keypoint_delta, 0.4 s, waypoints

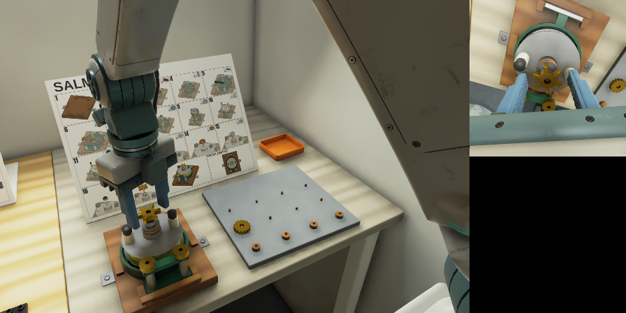R -145 366 414, 0 100 0, 61 0 79, 53. Base. Camera 1268, 0 53 85, 100 1 0

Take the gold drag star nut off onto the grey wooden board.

R500500500516500521484500479 B500500500
